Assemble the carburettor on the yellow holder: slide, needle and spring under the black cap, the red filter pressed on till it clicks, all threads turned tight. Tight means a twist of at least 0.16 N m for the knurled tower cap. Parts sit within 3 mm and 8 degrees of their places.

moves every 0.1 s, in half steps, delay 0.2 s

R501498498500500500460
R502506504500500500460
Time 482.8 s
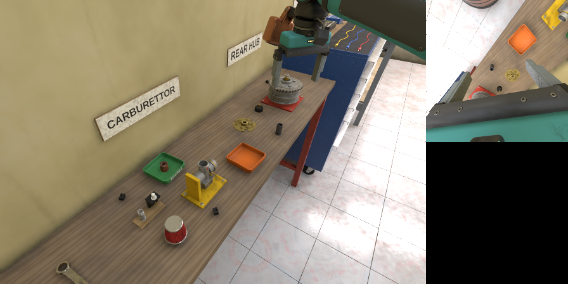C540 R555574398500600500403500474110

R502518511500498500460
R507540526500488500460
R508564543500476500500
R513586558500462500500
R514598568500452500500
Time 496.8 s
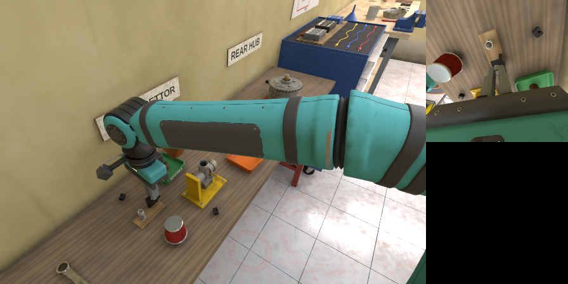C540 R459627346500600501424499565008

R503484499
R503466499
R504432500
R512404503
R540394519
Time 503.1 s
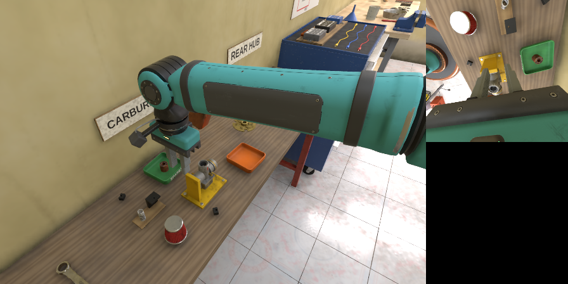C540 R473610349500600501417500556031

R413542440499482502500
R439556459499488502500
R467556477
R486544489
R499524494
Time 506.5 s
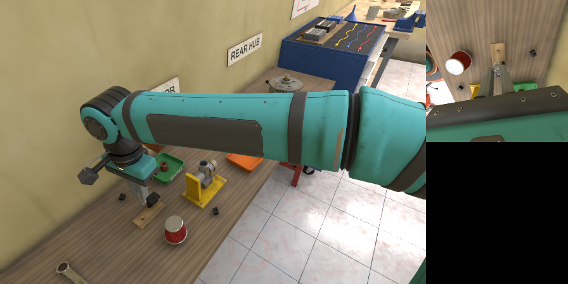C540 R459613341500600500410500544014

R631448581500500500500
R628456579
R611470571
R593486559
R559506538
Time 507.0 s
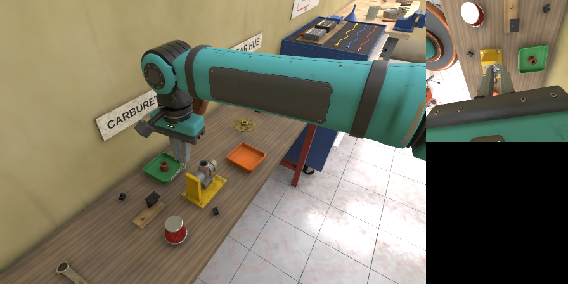C540 R485601357499600500410499544014

R533518519
R513518506
hold
hold
hold
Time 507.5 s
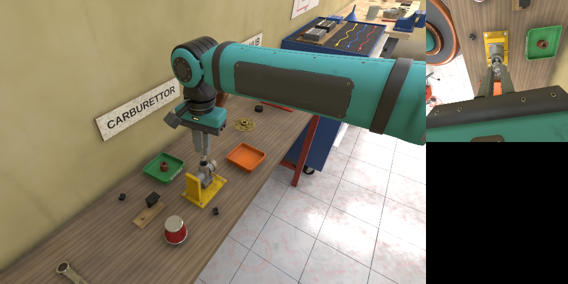C540 R493604363500600500410500544014

R502498497
R500502496
R500506496
R500508496
R501510498
R503510499
R503512499
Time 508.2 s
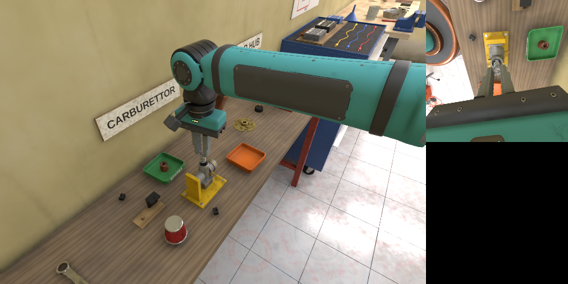C540 R493605362500600500410500544014

R503512499
R501512498
R501510498
R503512499
R504512498
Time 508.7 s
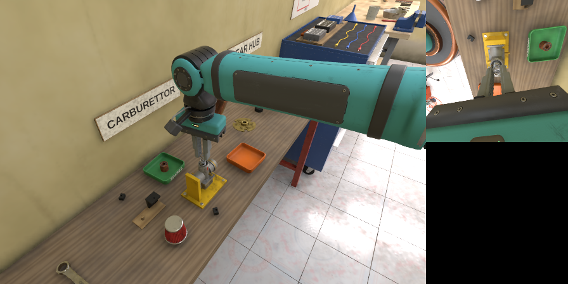C540 R492609362500600500410500544014

R503512499
R501512498
R501512498
R503512499
R504510498
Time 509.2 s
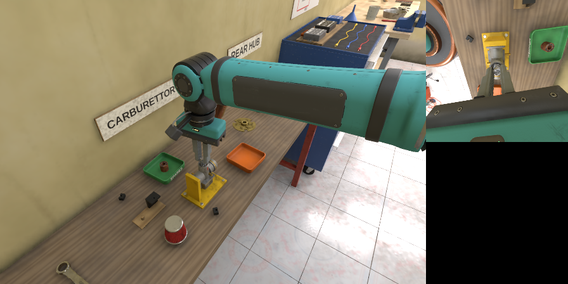C540 R492612362500600500410500544014

R503506499
hold
hold
hold
R504498498500500500510
hold
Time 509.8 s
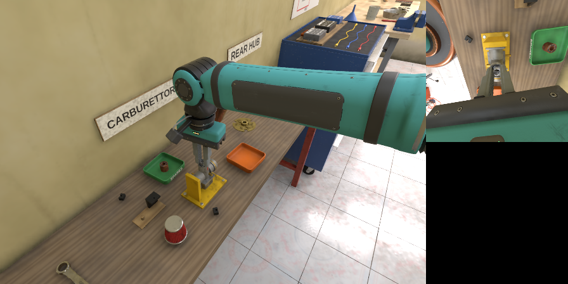C540 R492614362500600500410500544014

hold
hold
R501494498
R501482498
R504468505502498501530
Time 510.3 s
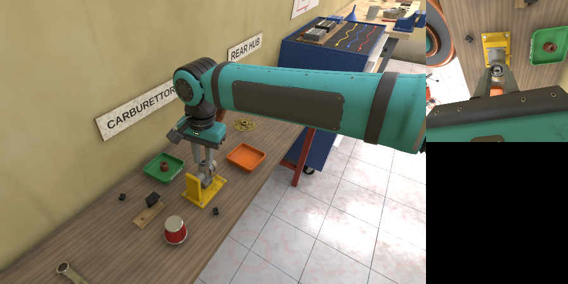C540 R493614362500600500410500544024

R518462528502494501500
R535464557500486500500
R549482588500470500500
R557498605500456500500
R559510609500444500500
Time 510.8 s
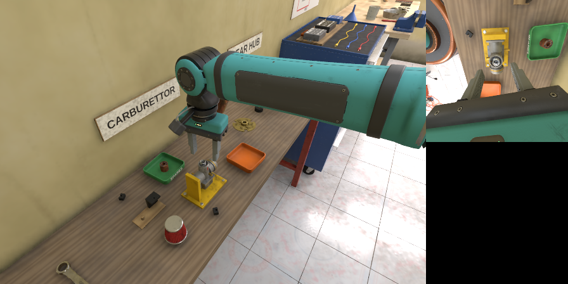C540 R496608368500600500408500539054

R559514609500440500500
R559514609502438501500
R559514609502438501500
R560514607503436499500
R558514606503436499500
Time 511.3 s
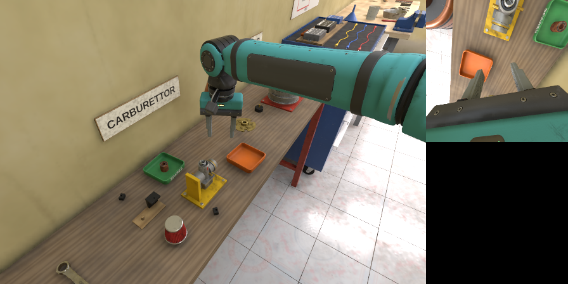C540 R508610391499600500400499499054

R558514606503436499500
R558514606500436500500
R558514606500436500500
R557516607501438498500
R558514606503438499500
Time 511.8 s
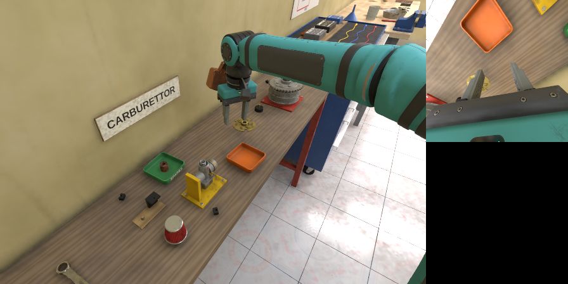C540 R520614415499600500412499453054

R558514606503438499500
R558514606502436501500
R556514606500436500500
R557516607500436500500
R557514607501438498500
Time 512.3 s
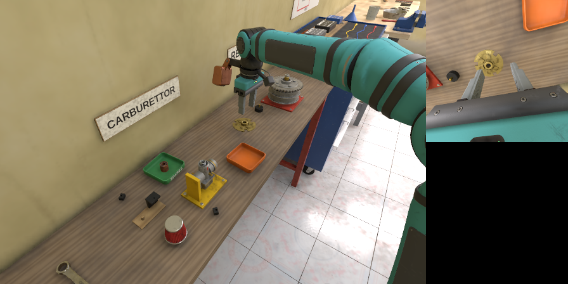C540 R532617438499600500443500418054

R559514609503442499500
R557516607503448499500
R552524597502462501500
R542530579500478500500
R528532549501490498500
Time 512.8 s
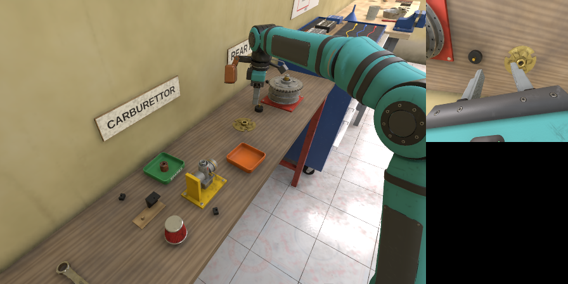C540 R544621461499600500483500401054

R514528523
hold
R501506498
hold
hold
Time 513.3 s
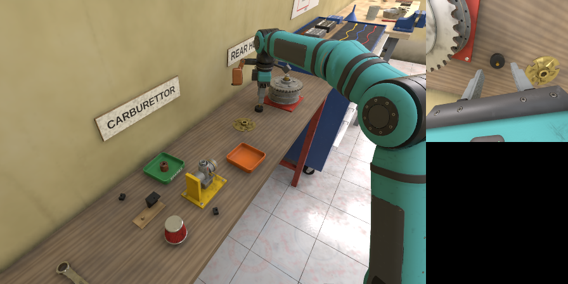C540 R549627470500600500490500400054

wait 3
R498496499
hold
hold
R499498497
hold
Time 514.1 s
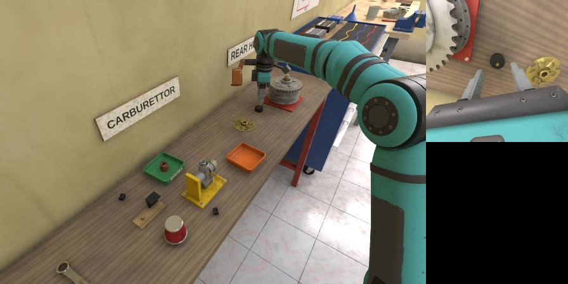C540 R548628470500600500490500401054

hold
R501506498
R501518498
R502534497
R500546496
R500548496
R499544497499500502500
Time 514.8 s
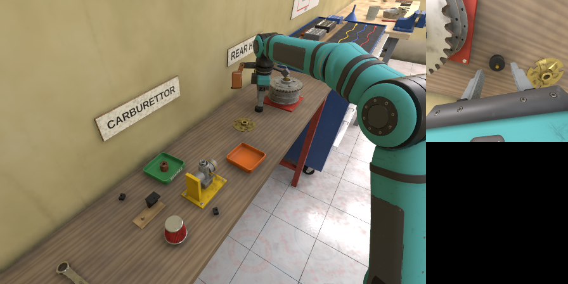C540 R548633470500600500490500401054

R501532498
R501522498
hold
hold
hold
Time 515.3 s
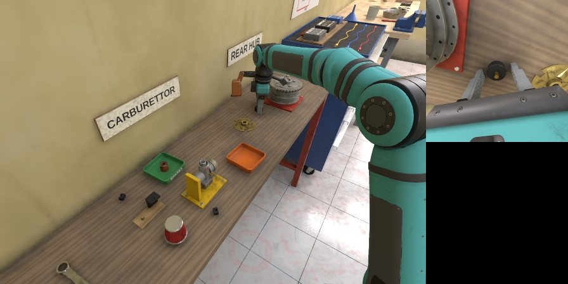C540 R548640470499600500490500401054

R501498498500500500460
R501498498500500500460
R501498498500500500460
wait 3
R501496498500500500465
hold
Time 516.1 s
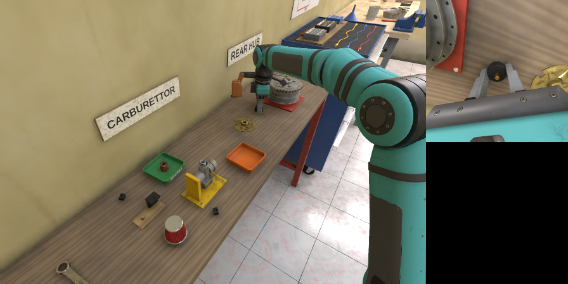C540 R549640470499600500490500401035

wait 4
R499482497
R497464493500498500500
R488436474501490498500
R476422449501478498500
R458426417500460500500
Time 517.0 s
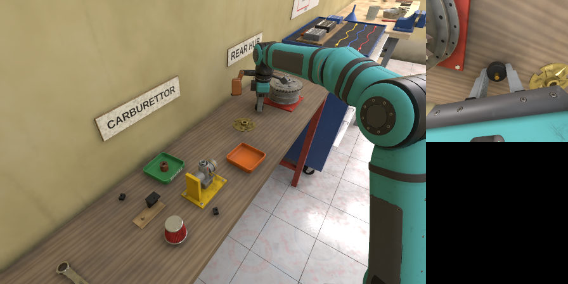C540 R548636469499600500491500400035

R444444394500444500500
R439462380500430500500
R437466375500424500500
R439466376499422502500
R437466375497422501500
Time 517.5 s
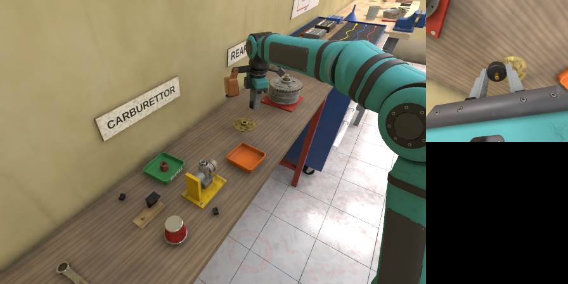C540 R537624447500600501532501405035

R438468378497422501500
R438468378498422499500
R438468378500422500500
R438466378500422500500
R439468376500422500500
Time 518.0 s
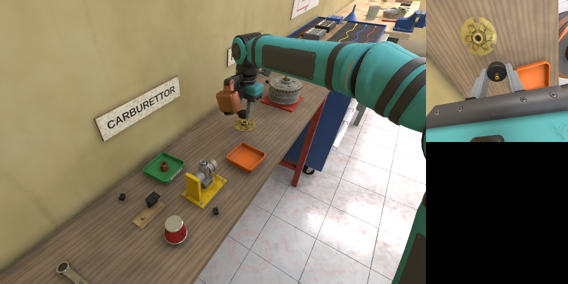C540 R523617421500600500579500439035

R439468376497422501500
R439468376497422501500
R438468378497422501500
R438468378500424500500
R438466378500424500500
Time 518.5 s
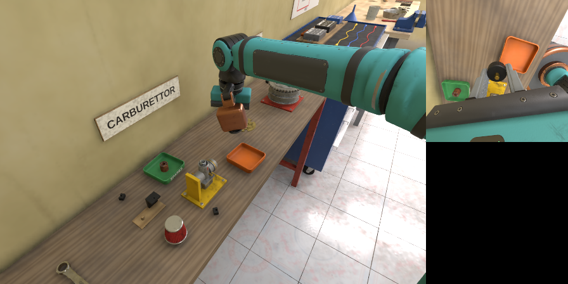C540 R510611395501600500600499493035

R439468376500430500500
R440468379499438502500
R445480392499456502500
R455492410499472502500
R473508442
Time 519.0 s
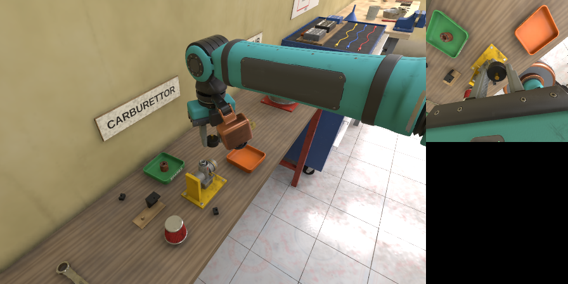C540 R496605369500600501591499542035

R486518470
R498516489
hold
hold
hold
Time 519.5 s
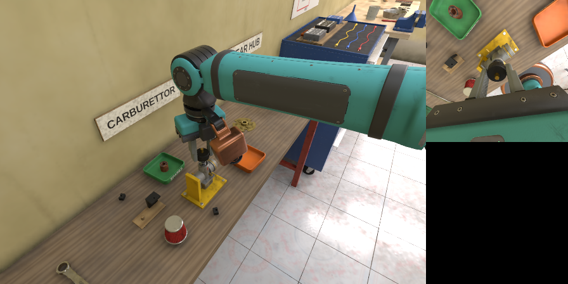C540 R492608362500600500589500546035

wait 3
R503498499
hold
hold
R504500500
R504504500
R504508500
R503510499
R503512499
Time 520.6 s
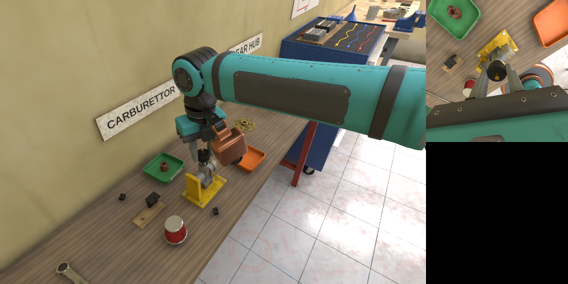C540 R493609362500600500589500546035

R503512499
R503512499
R503510499
R503508499
R503506499
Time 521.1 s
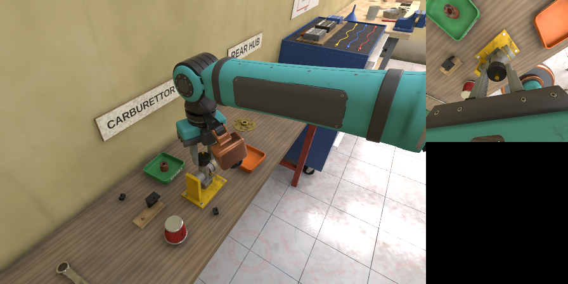C540 R493612362500600500589500546035

R501506498
R501506498
R501506498
R503498499
hold
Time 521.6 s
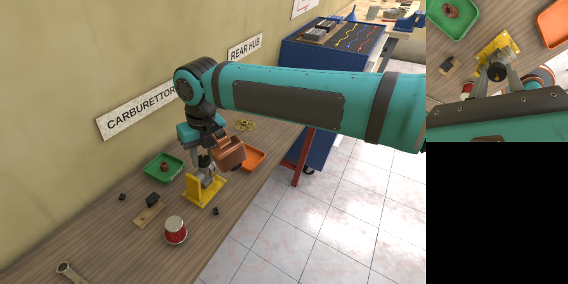C540 R493614362500600500589500546035

hold
hold
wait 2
R504496498500508500500
R504496498498544499500
R504496498500586500500
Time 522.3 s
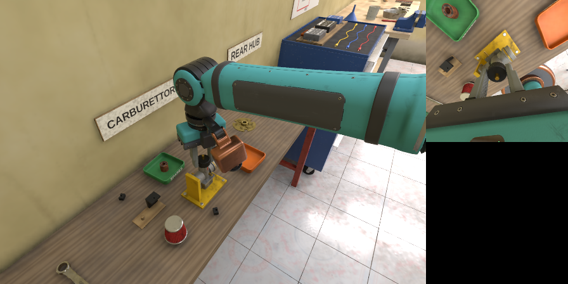C540 R493613362500600501589500546035

R503498499500620500500
R503498499500632500500
R503498499500634500500
R503498499500634500500
R504498498500632500500
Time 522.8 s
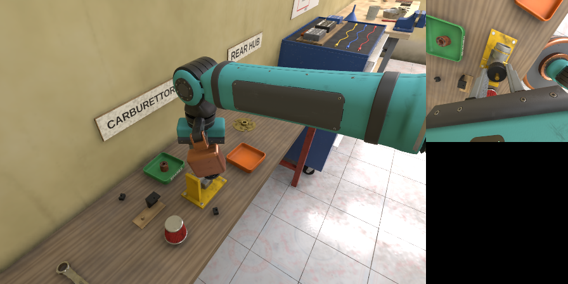C540 R493613362501600500598500478035

R504498498502634501500
R503496499502634501500
R501496498502634501500
R501496498502632501500
R503498499502632501500
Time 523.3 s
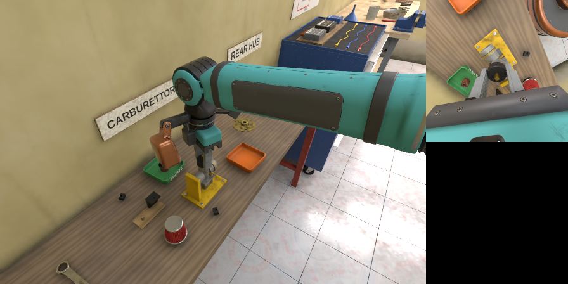C540 R493613362501600500534500406035

R503498499502632501500
R503498499502634501500
R503498499502634501500
R503498499502634501500
R503498499502632501500
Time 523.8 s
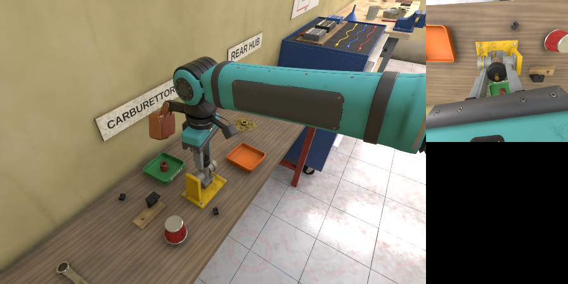C540 R493613362500600500440500420035

R503498499501632498500
R503498499501632498500
R503498499501634498500
R503498499502634501500
R503498499502634501500
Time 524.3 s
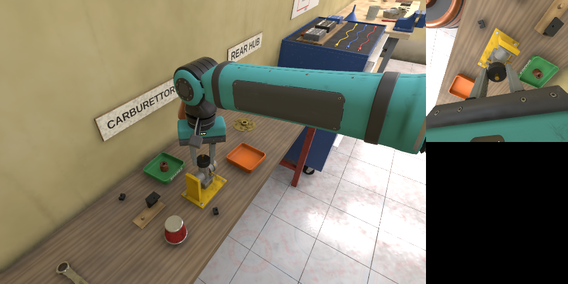C540 R493614362500600500400500506035

R504498500500634500500
R504498500501634498500
R504498500499634497500
R504496500501634498500
R504496500500634500500
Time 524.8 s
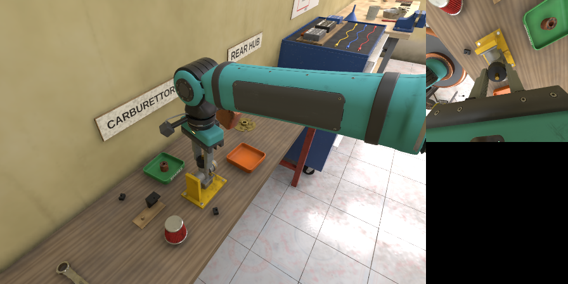C540 R493614362500600500452499588035

R504496500500626500500
R504496500500588500500
R504496500500546500500
hold
hold
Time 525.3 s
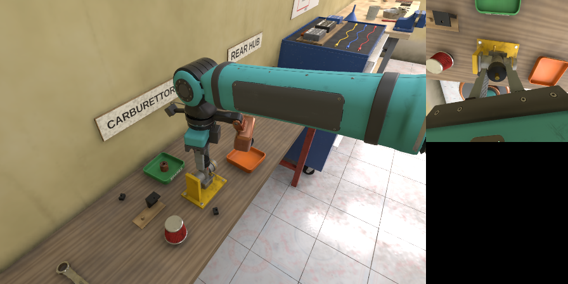C540 R493614362500600500535500594035

hold
R503498499
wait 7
R503498499500500500510
hold
hold
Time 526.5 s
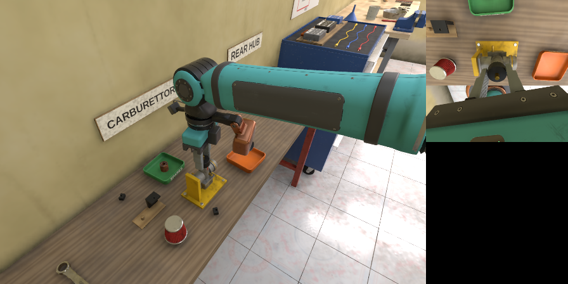C540 R493614362500600500538500592037

R502496497500472500500
R504496498500428500500
R504496498500388500500
R504496500500368500500
R503496499500362500500
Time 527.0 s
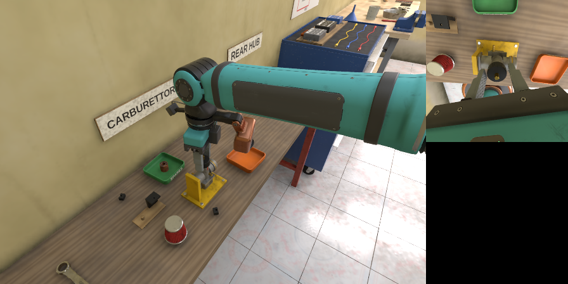C540 R493614362500600500516500599045

R503498499500360500500
R501498498500360500500
R501498498500360500500
R501496498502360501500
R504496498502360501500
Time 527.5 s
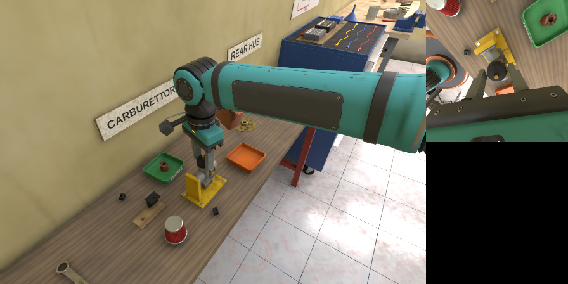C540 R493614362500600500424501565045

R504496498500360500500
R504498498500360500500
R503498499500360500500
R503498499499360502500
R503496499499360502500
